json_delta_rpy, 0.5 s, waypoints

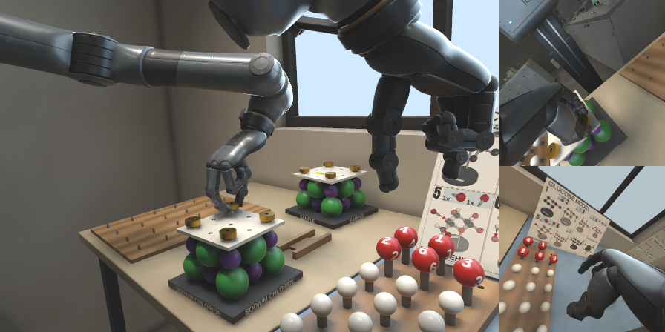R 502 -400 244, 0 0 -100, 92 -40 0, 40, tips 17 8 124, 27 84 125, 6 44 75, -13 40 67. L 517 -26 131, 0 0 -100, 100 1 0, 19, tips 18 -30 123, 25 -65 125, 6 -66 125, -14 -43 56. Base. Camera 174 -570 329, 57 80 -20, 80 -59 -8

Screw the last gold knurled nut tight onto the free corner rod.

{"right": {"position": {"x": -0.1, "y": 0.7, "z": 0.3}, "thumb": {"thumb_x": -0.1, "thumb_y": 0.3, "thumb_z": 0.0}, "index": {"index_x": -0.1, "index_y": -0.1, "index_z": -0.2}, "middle": {"middle_x": 0.0, "middle_y": -0.1, "middle_z": 0.2}, "ring": {"ring_x": 0.0, "ring_y": 0.1, "ring_z": 0.2}}, "left": {"position": {"x": -0.8, "y": 0.0, "z": 0.1}, "rotation": {"roll": 0.2, "pitch": -0.2, "yaw": 32.9}, "grip": 0.28, "thumb": {"thumb_x": 0.0, "thumb_y": 3.6, "thumb_z": 0.1}, "index": {"index_x": 0.1, "index_y": -4.0, "index_z": 0.2}, "middle": {"middle_x": 0.0, "middle_y": -3.9, "middle_z": 0.2}, "ring": {"ring_x": 0.1, "ring_y": 0.0, "ring_z": -0.1}}, "base": {"forward": 0.1, "left": 0.0, "turn_left": 0.0}}
